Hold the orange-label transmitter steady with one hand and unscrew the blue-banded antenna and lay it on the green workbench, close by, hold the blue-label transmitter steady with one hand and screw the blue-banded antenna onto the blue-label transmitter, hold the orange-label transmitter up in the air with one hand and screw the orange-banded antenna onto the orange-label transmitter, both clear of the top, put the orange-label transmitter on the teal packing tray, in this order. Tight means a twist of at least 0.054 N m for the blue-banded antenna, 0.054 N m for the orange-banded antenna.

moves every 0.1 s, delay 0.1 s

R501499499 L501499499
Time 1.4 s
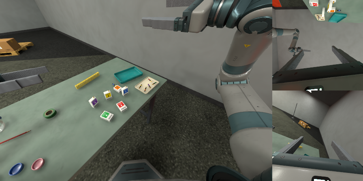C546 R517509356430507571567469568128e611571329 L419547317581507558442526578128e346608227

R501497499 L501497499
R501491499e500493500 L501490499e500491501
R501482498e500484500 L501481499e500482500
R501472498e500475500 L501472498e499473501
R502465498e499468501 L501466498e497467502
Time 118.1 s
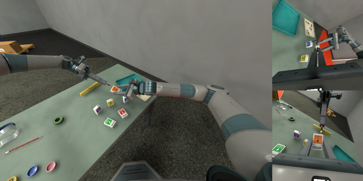C546 R463616363419544538531478593044e602591327 L448605368585551484542418460006e365537304

L504500498
L503500498
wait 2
L501499499
L499498499
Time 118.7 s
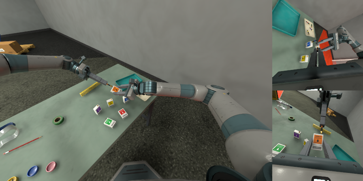C546 R463616363419545538531478593044e602591327 L448605368585551485542418460006e365537304

hold
L498498500
hold
L500499499
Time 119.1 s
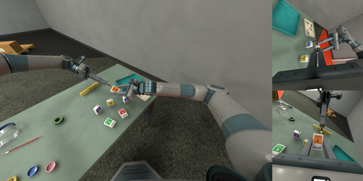C546 R463616363419544538531478593044e602591327 L448605368585551484542418460006e365537304

L502500498
L504500498
L504501498
L504501499
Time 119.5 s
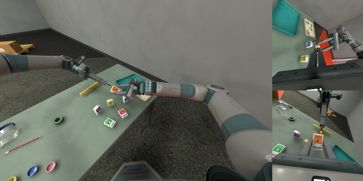C546 R463616363419544538531478593044e602591327 L448605368585551484542418460006e365537304

L503500499
hold
hold
hold
L502499498522512496500
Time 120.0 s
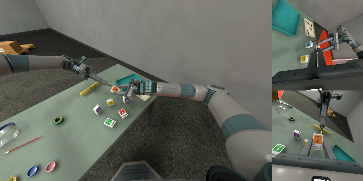C546 R463616363419544538531478593044e602591327 L449605368585551484541418460006e365537304

L502499498543525493500
L502499498560535489500
L501499498566539488500
L501499498569541488500e493527496
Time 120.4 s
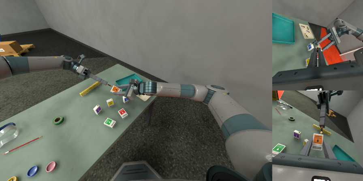C546 R463616363419544538531478593044e602592327 L449605368585551484525436428006e363541303

L501499498569541488500
L501499498570541487500
L501500498570541487500
L501500498570542487500
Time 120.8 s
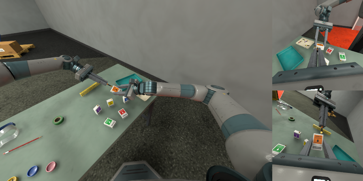C546 R463616362419544538531478593044e602592327 L449605368585551485480504402006e361549301

L501500498570542487500e499525498
L501500498570541488500
L501500498570541488500
L501499498569541488500
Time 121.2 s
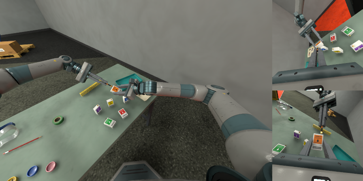C546 R463615363419544538531478593044e602591327 L449605368585551485449570450006e359557300

L501500499569542488500
L501500499569542488500
L501500499569542488500e506524502
L501500499569541488500
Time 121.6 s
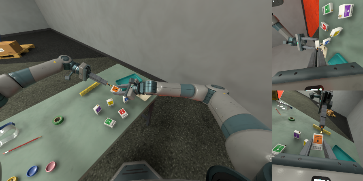C546 R463615363419544538531478593044e602591327 L449605368585551485457583536006e359565299

L501500499569541488500
L501500499569542488500e507519503
L501500499569542488500
L502499499569542488500
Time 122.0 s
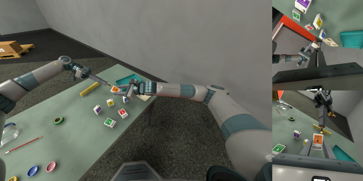C546 R463616363419544538531478593044e602592327 L449606368585551485497533594006e360573299

L502499499569541488500
L502499499569541488500
L502499499566539488500
L501499499548529491500e507512503
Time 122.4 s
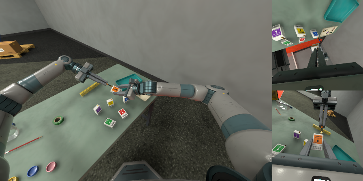C546 R463616363419544538531478593044e602591327 L449606368585551485540459582006e362579298

L501499499528517495510
hold
hold
hold
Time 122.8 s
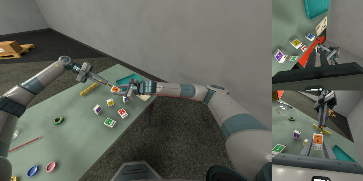C546 R463616363419544538531478593044e602591327 L449606368585550484551428546016e363582299

hold
hold
L501499498480488504500
L502499498460476507500
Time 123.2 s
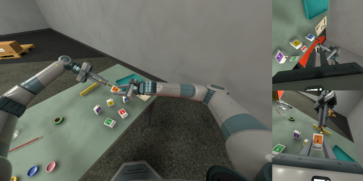C546 R463616363419544538531478593044e602591327 L449606368585550484551428546016e363582299

L502499498444467510500
L501499499438463511500
L501499499435462512500
L501499499435461512500e498481504
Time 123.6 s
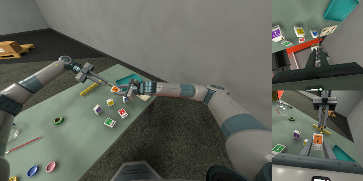C546 R463616363419544538531478593044e602591327 L449606368585550484532474591016e362578299

L501499499434461512500
L501499499435461512500
L501499499435461512500e499479504
L501499499435461512500
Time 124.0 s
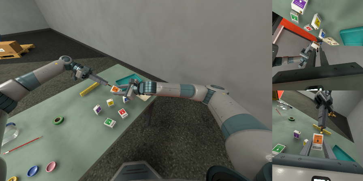C546 R463616363419544538531478593044e602591327 L449606368585550484490545589016e361572299

L501499498434461512500
L501499498434461512500
L501499499434461512500
L501499499435461512500e502479505
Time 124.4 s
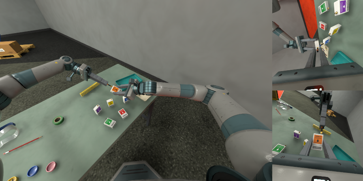C546 R463616363419544538531478593044e602591327 L449606368585550484455585526016e360566300

L501499499435461512500
L501498499435461512500
L501499499434461512500
L502499499434462512500e505477507
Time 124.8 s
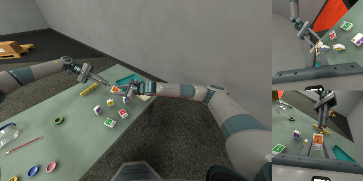C546 R463616363419544538531478593044e602592327 L449607368585550484450568446016e360560300

L502499499434462512500
L502499499434462513500
L501499498434462513500
L501499498435462513500
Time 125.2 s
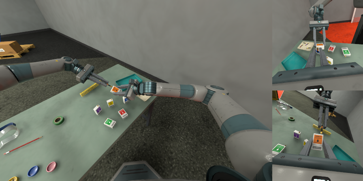C546 R463616363419544538531478593044e602592327 L450607368585550484479503402016e361552302

L501499498435462512500e510474507
L501499499438463512500
L501499499454473509500
L501499499474485505484
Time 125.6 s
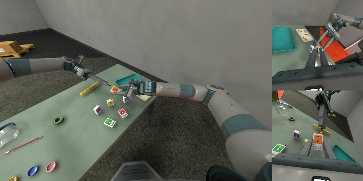C546 R463616363419544538531478593044e602592327 L450606368585550484522439424016e363543303

hold
hold
hold
L501499499503502500500
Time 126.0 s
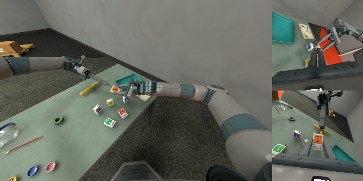C546 R463616363419544538531478593044e602591327 L450606368585550484530429436006e364541304

L501498499521512497500
L501498499542524493500
L501498499558534489500
L500499499565538487500
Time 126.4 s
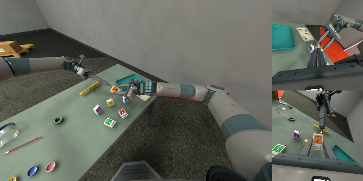C546 R463616363419544538531478592044e602592327 L450606368585551484516448416006e363542303

L500499499568540487500
L500499499569540487500
L500499499569540487500e497525497
L501498499569540487500
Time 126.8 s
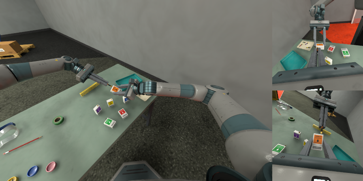C546 R463616363419544538531478593044e602592327 L450606368585550484471519406006e361551302

L501498499569541487500
L501498499569541487500
L501499499569541487500
R501500498500500500500 L500499499569541487500e502524499
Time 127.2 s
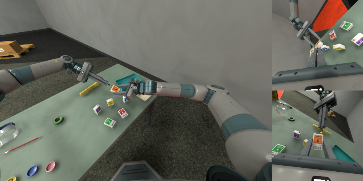C546 R463615363419544538531478592044e602591327 L450606368585551484447578465006e360558301

L500499499569541487500
L500498499569541487500
L501498499570541487500
R501499499 L500498499570541486500e505523501
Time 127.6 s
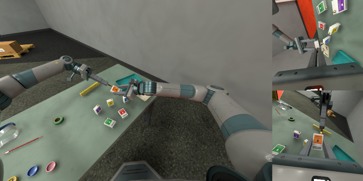C546 R463616363419544538531478592044e602592327 L450606368585551484463578551006e360566300

L500498499569541486500
L500499499569541487500
L501499499569541487500
L501498499569541487500e508521502
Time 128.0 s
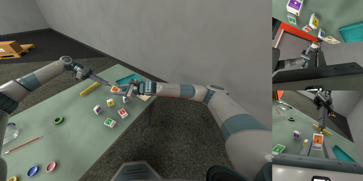C546 R463616363419544538531478592044e602592327 L450606368585550484507520598006e361573299

L501498499569541487500
L501498499569541487500
L500499498570541487500e508518502
L500499499566539488500
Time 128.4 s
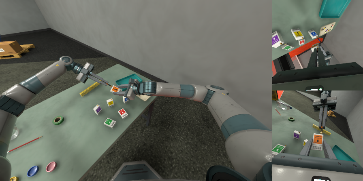C546 R463616363419544538531478592044e602592327 L450606368585550484545447571006e363580299

L500498499548528491500
L501498499528516495510
hold
hold
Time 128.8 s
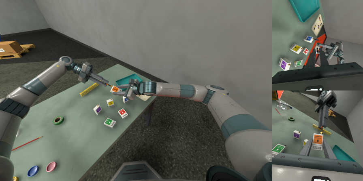C546 R463616363419544538531478592044e602592327 L450606368585550484553418521016e364584299

hold
hold
hold
L501499499479488504500
L501499499458475507500
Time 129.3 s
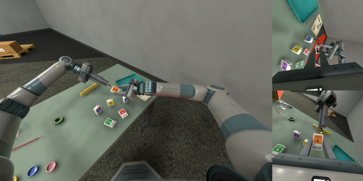C546 R463616363419544538531478592044e602592327 L450606368585550484552417519016e364585299

L500499499441466511500
L500499498434462512500e496482503
L501499499432460512500
L501500499431459512500
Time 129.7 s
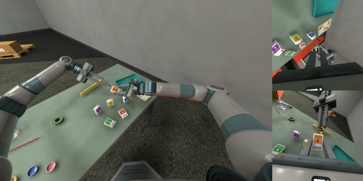C546 R463616363419544538531478592044e602592327 L450606368585550484545447572016e363581299

L501499499431459513500
L501499499431460513500e498479503
L501499499431460513500
L501499499431459513500
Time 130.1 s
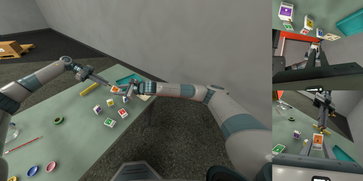C546 R463616363419544538531478592044e602592327 L450606368585550484507520598016e361574299

L501499499431459513500
L501499498431459513500e499479503
L500499498431459513500
L500499499431460513500
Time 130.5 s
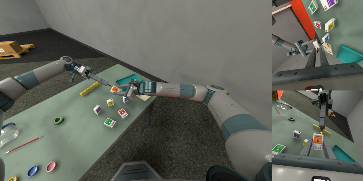C546 R463616363419544538531478592044e602592327 L450606368585550484464578551016e360568300

L500500499431460513500e502476505
L501500499432460513500
L501499499431460513500
L501499499431459513500
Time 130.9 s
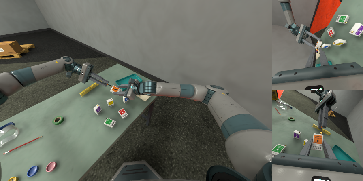C546 R463615363419544538531478592044e602591327 L450606368585550484448578466016e360560300

L500499499431459514500
L501499499431460514500
L501499499431460513500
L501499499431460513500e510474509
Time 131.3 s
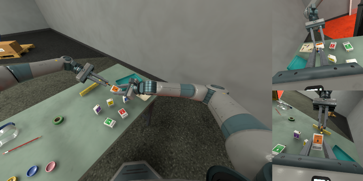C546 R463615363419544538531478592044e602591328 L450606368585550484471520406016e361552301

L501499499431460513500
L500499499435462513500
L500500498452472509500
L501499499473484506484
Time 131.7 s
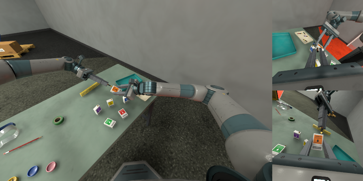C546 R463616363419544538531478592044e602592327 L450607368585550484515447416016e363545303

R501499499
L501499499496498501500
L501499499
L501499499503502499500
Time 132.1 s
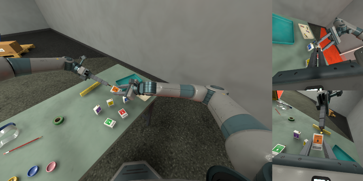C546 R463616363419544538531478592044e602592327 L450607368585550483528430434006e364542304

L501499499521512496500
L501499499542524492500
L500499499558534489500
L500499499566538488500
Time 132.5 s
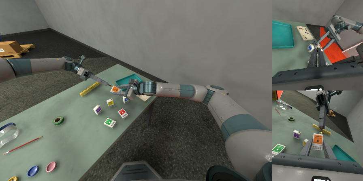C546 R463616363419544538531478592044e602592327 L450607368585550483518442420006e363545304

L500499499568539487500e495525496
L501499499569540487500
L501499499569540487500
L501498498569541487500
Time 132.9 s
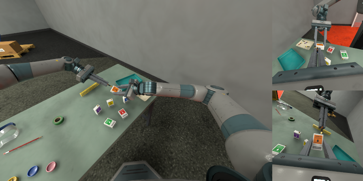C546 R463616363419544538531478592044e602592327 L450607368585550484475511404006e361552302

L501499498569541487500
L500499498570541487500
L500499498569541487500e502524500
L500499498569541487500
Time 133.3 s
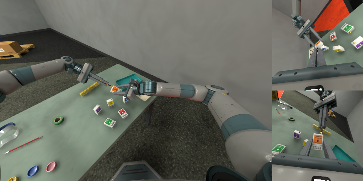C546 R463616362419544538531478593044e602592327 L450607368585550484448574458006e360560300

L500499498569541487500
L500499498569541487500
L500499499569541487500e505521501
L500500499569541487500
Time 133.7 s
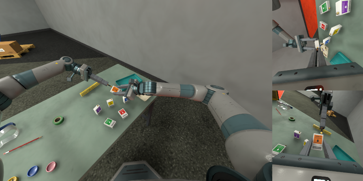C546 R463616362419544537530478593044e602592327 L450607368585550484460581543006e360568299

L500500499569541488500
L500500499569541488500
L500499498569541488500
L500500499570541488500e507518502
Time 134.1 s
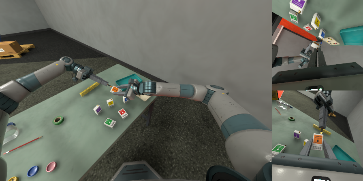C546 R463616363419545538531478593044e602592327 L450607368585550484502527596006e361574299

L500500499570541487500
L500500499570541487500
L500499499569541488500
L500499499566538488500
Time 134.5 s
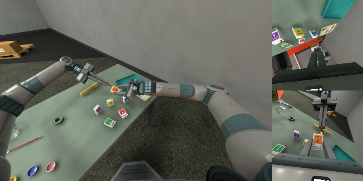C546 R463616363419545538531478592044e602592327 L450607368585549484542452577006e363581299

L500499499548528492500
L500499499528516495510
hold
hold
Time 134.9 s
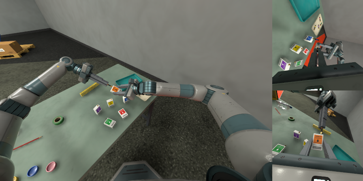C546 R463616363419545538531478592044e602592327 L450607368585550484552417520007e365586299

hold
hold
hold
hold
L501499499479488504500
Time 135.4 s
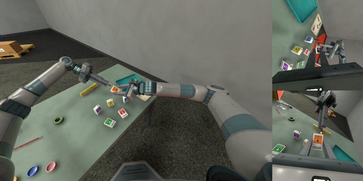C546 R463616363419544538531478592044e602592327 L450607368585550484552416516016e365586299

L501499499457476508500e498486503
L501499499441466511500
L501498499434462513500
L501499499432460513500
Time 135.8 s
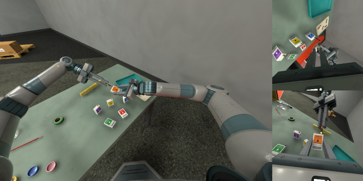C546 R463616363419544538531478592044e602592327 L450607368585550483548438562016e364583299

L501499499431459513500
L501498499431459513500e496480503
L501498499430459513500
L501498499430460513500
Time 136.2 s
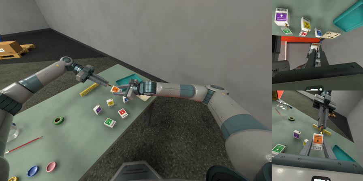C546 R463616363419544538531478592044e602592327 L450607368585550483514508599016e362577299

L501499498430460513500
L501499499431460513500e499479503
L501499499431459513500
L501498499431459513500
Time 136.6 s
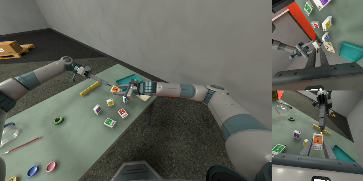C546 R463616363419544538531478592044e602592327 L450607368585549483470573561016e361570300

L501499499431459513500
L501499499430460513500e502476505
L500499499430460513500
L500498499430460514500
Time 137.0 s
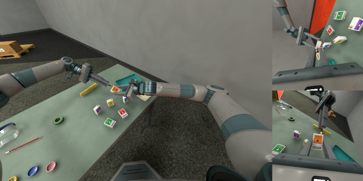C546 R463616363419544538531478592044e602592327 L450607368586549484449583477016e360563300

L501498499431460514500
L501498499431460514500
L501499499431460513500
L501499499430460513500e508475507
